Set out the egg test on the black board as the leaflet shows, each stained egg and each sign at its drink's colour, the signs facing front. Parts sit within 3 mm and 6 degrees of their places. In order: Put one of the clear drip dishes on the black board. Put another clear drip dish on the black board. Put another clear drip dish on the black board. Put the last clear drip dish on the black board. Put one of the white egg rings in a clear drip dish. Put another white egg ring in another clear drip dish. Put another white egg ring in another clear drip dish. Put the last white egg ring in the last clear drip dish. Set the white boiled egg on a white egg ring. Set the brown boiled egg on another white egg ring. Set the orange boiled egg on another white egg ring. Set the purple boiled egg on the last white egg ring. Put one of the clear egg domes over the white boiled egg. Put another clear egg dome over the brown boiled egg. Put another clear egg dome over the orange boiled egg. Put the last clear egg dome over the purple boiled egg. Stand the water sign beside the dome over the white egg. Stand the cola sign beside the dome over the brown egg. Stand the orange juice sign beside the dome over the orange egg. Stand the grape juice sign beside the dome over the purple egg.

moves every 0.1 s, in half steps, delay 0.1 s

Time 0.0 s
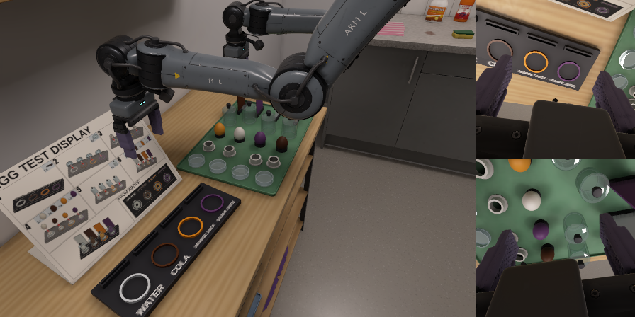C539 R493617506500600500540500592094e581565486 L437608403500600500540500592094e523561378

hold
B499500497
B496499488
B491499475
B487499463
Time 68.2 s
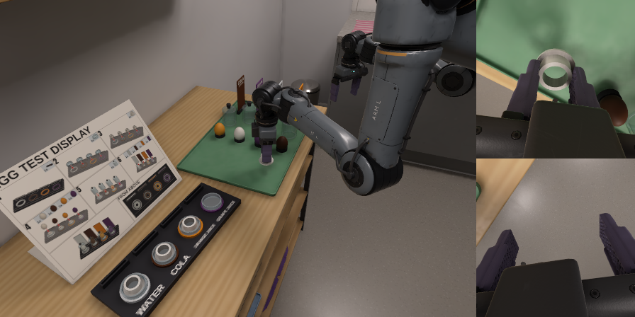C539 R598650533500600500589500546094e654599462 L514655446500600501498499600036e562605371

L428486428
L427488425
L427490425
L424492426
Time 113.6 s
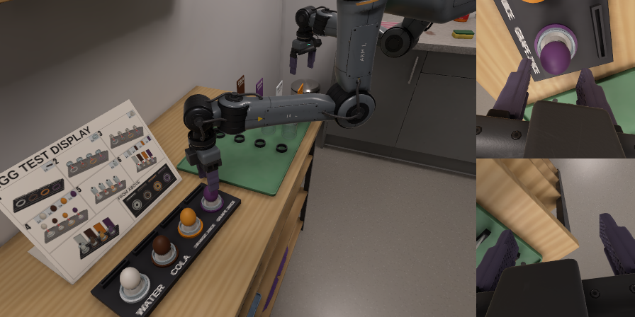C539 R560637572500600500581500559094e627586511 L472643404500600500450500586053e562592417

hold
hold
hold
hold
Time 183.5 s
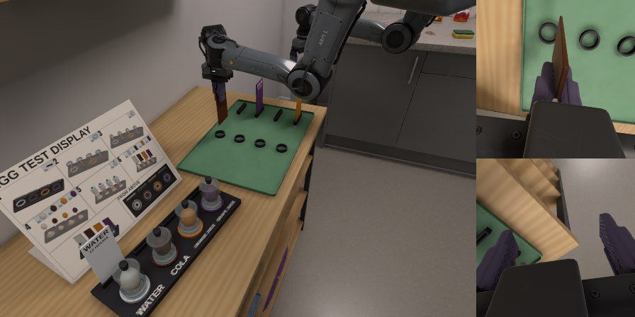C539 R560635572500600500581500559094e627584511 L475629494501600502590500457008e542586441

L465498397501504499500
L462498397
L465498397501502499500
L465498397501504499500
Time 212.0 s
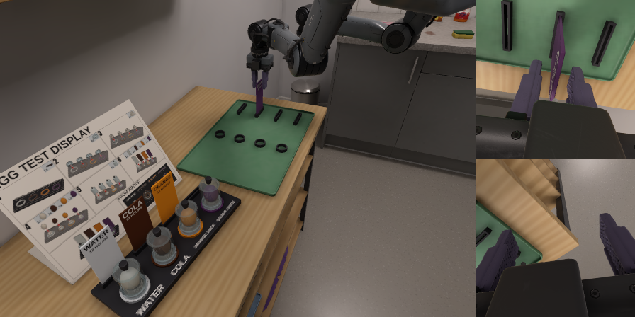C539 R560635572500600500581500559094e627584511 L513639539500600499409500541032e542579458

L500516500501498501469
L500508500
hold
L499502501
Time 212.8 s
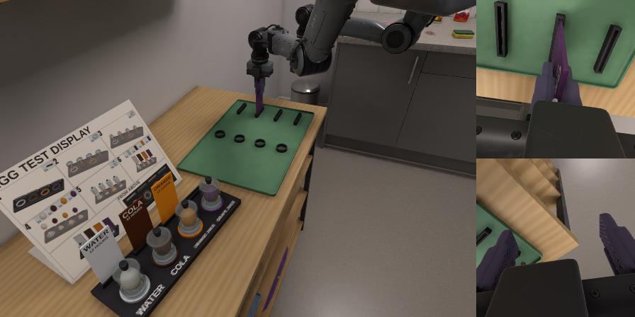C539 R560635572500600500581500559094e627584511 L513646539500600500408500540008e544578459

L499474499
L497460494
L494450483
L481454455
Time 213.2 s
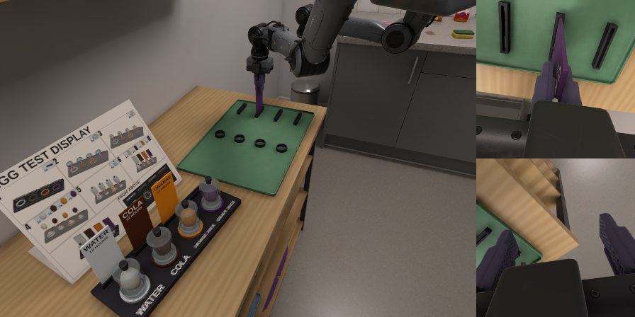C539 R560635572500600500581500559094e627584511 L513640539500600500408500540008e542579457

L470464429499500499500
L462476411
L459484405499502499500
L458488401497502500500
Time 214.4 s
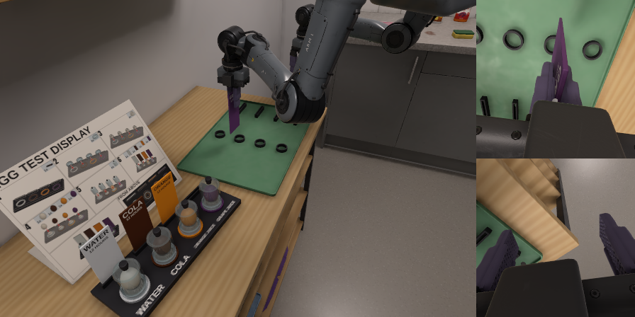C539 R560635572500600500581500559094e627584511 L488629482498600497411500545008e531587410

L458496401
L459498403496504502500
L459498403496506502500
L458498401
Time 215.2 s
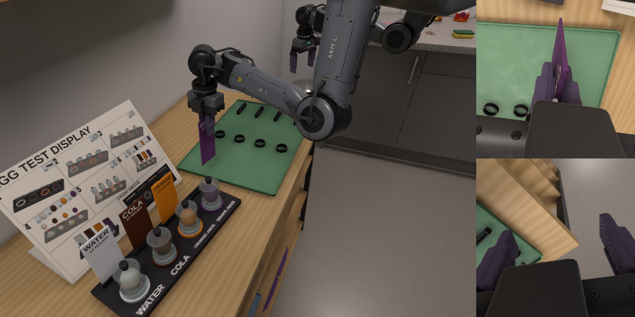C539 R560635572500600500581500559094e627584511 L469628438496600494414500551008e541586393

L461518412
L470526429
L480532451
L488530475
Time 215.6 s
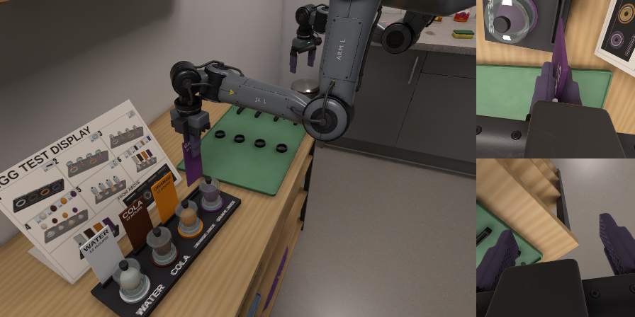C539 R560635572500600500581500559094e627584511 L461632419496600493415500552008e544588397

L495522493
L499512501
hold
hold
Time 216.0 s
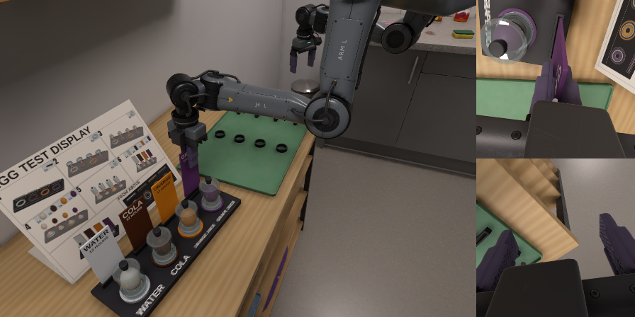C539 R560635572500600500581500559094e627584511 L459637416496600493415500552008e545588400

hold
hold
L504504498
L506508497
hold
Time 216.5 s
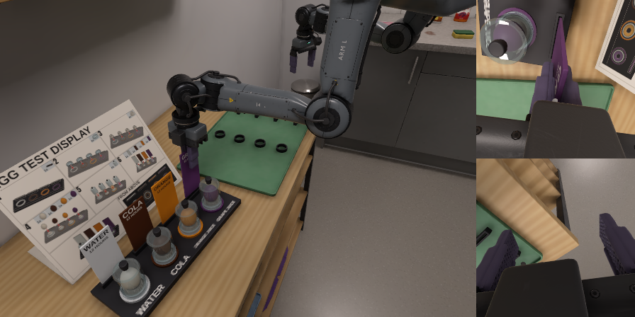C539 R560635572500600500581500559094e627584511 L460637416496600493415500552008e546588400

L499502501
L494502503
hold
L499502501
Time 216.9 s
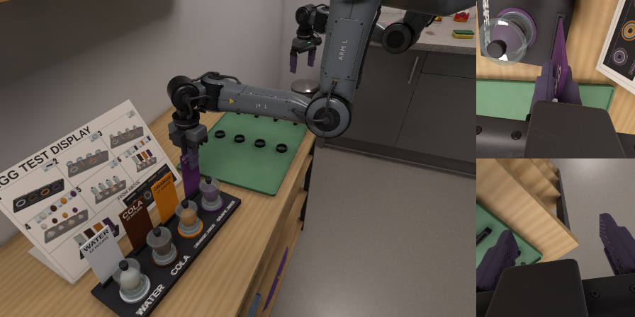C539 R560635572500600500581500559094e627584511 L459638416496600493414500552008e546589401

L501502501
L503502503
L503504500
L498504496506502497500
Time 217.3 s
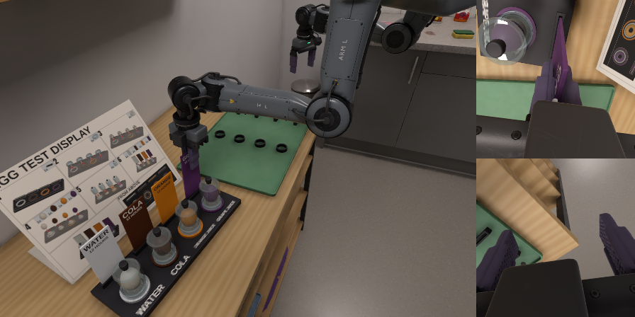C539 R560635572500600500581500559094e627584511 L460638416496600492415500552008e546589401

L495506493511500494500
L497504494
hold
hold
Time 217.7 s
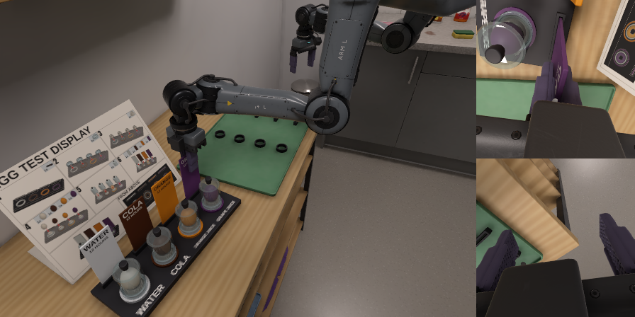C539 R560635572500600500581500559094e627584511 L459639415498600497415500552008e546589406

hold
L497506497503500497500
L496512496506502497500
L497510497504504498500
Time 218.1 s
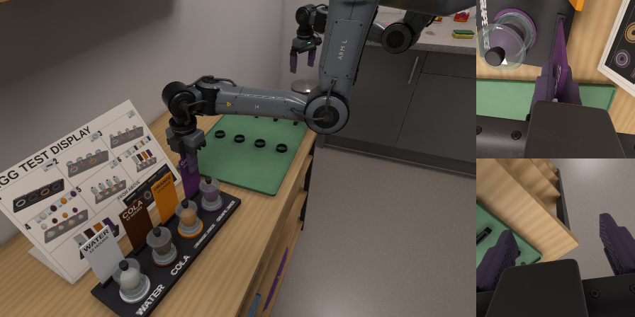C539 R560635572500600500581500559094e627584511 L459640414500600499415500552008e545589407

L500508497501506499510
L499504499500504500507
L500502500
hold
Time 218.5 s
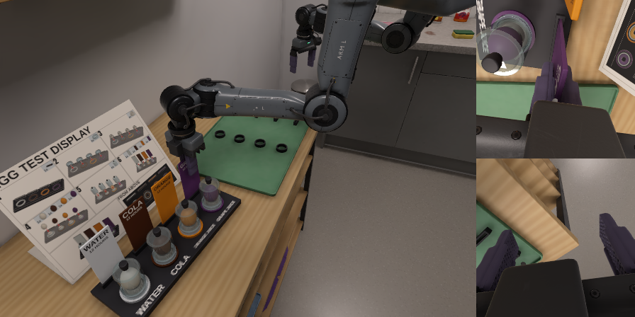C539 R560635572500600500581500559094e627584511 L458642414500600500416500554008e545590409

hold
hold
hold
hold
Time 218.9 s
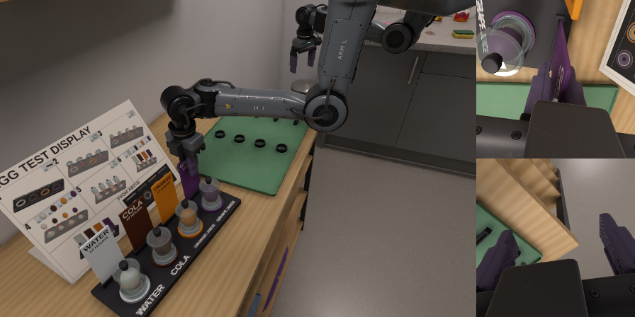C539 R560635572500600500581500559094e627584511 L458642414500600500416500555015e545590409

hold
hold
hold
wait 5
L500488500500500500517
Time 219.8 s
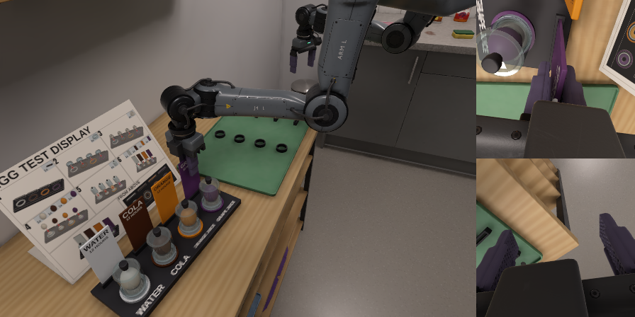C539 R560635572500600500581500559094e627584511 L458642414500600500416500555015e545590409

L500474500
L499452499
L500434500
L501430501
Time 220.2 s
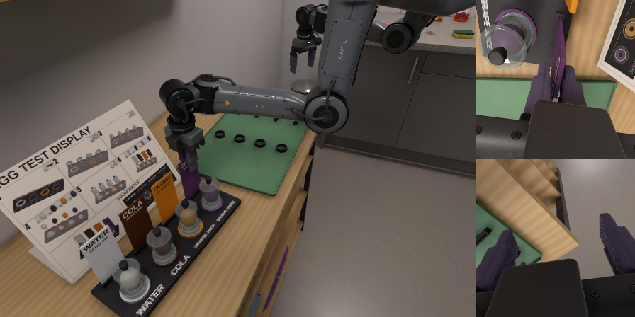C539 R560635572500600500581500559094e627584511 L458636414500600500416500555015e545589405

L506436508500502500523
L522452529501504499500
L540468548501508499500
L554484566500518500500
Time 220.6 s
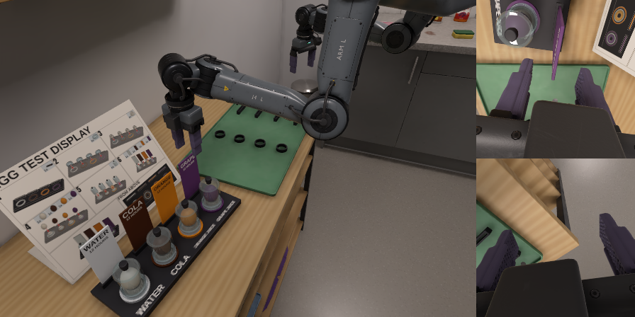C539 R560635572500600500581500559094e627584511 L461622417500600500417500556050e543588397

L561494572500528500500
L560500571501534499500
L555502567501536499500
L551504563500536500500
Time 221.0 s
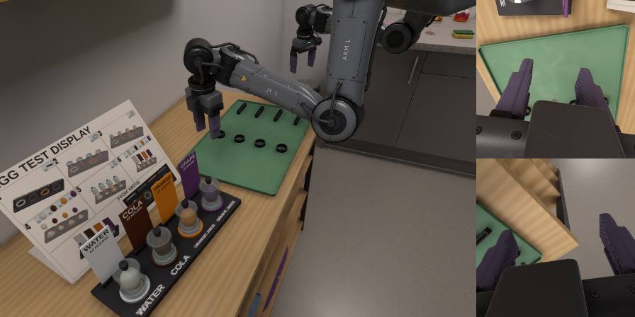C539 R560635572500600500581500559094e627584511 L473620432500600500429500571050e549587394

L548506560500536500500
L545508555501536499500
L545506555501536499500
L545506555500536500500
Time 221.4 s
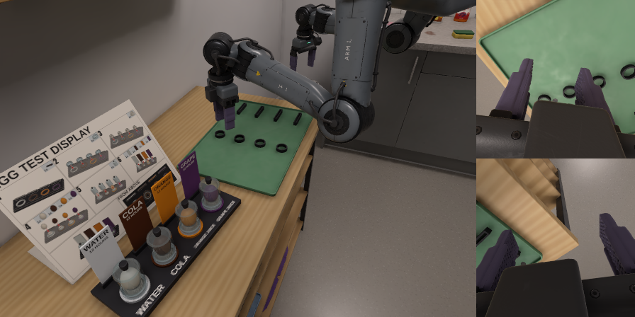C539 R560635572500600500581500559094e627584511 L483621444500600500449500586050e553587393

L543508553500536500500
L543508553501536499500
L545508555501536499500
L546508559500536500500
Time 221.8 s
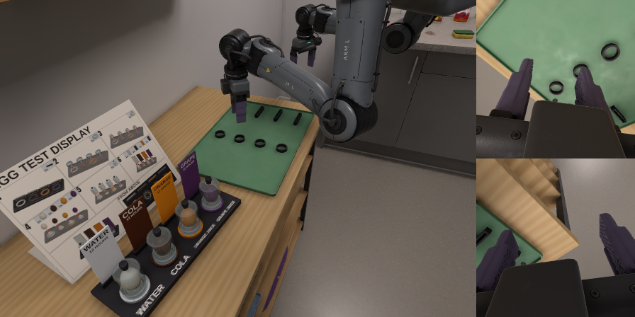C539 R560635572500600500581500559094e627584511 L494623457500600499478501597050e553587394

L549508562500536500500
L554510566501536499500
L558510570501534499500
L561510572501530499500
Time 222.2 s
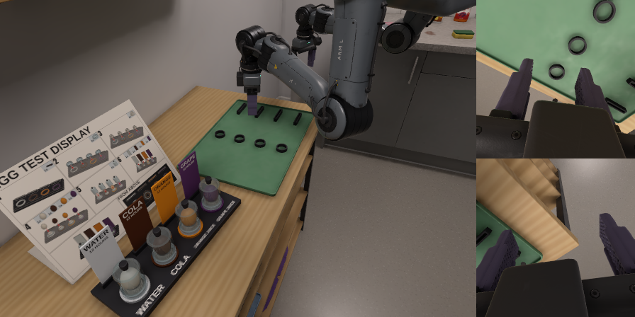C539 R560635572500600500581500559094e627584511 L506625470500600499505501600050e552588396

L560510571501524499500
L551510563500514500500
L540506551
L527504533
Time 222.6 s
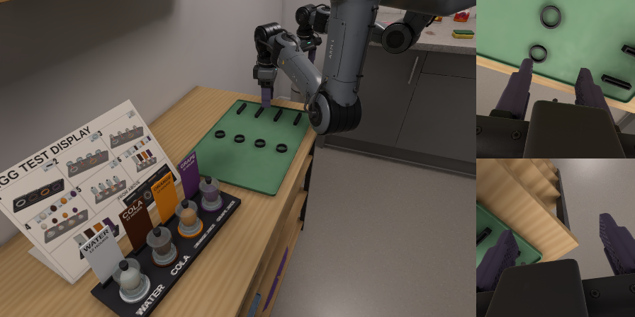C539 R560635572500600500581500559094e627584511 L518627486500600499523501597050e548589403

L518502519
hold
L503500503
L500502500
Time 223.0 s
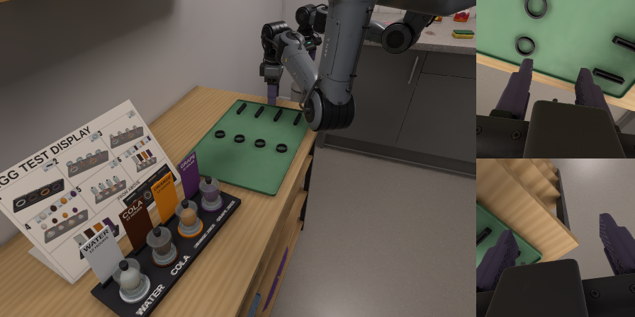C539 R560635572500600500581500559094e627584511 L523628491500600499523501597050e546589406

hold
hold
hold
hold
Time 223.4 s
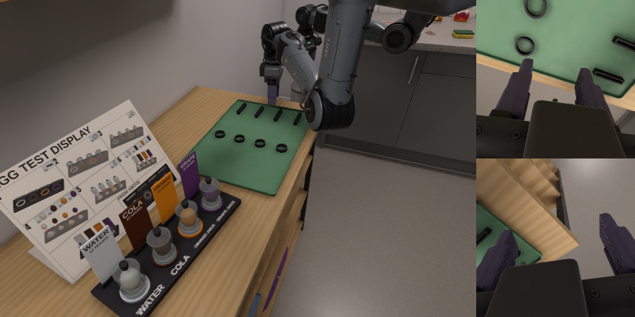C539 R560635572500600500581500559094e627584511 L523628491500600499523501597050e547589406

hold
hold
hold
hold
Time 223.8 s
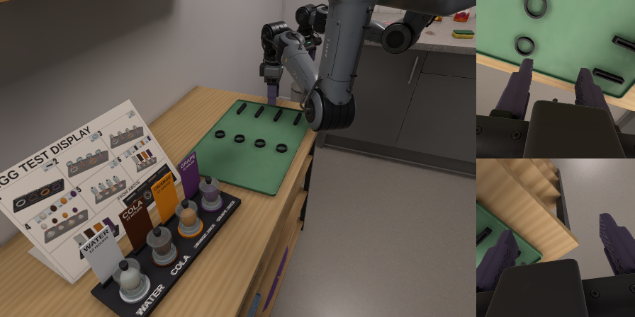C539 R560635572500600500581500559094e627584511 L523628491500600499523501597050e547589406

hold
hold
hold
hold
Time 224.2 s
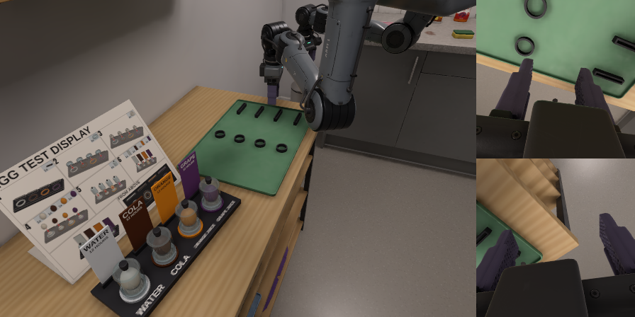C539 R560635572500600500581500559094e627584511 L523628491500600499523501597050e547589406

done
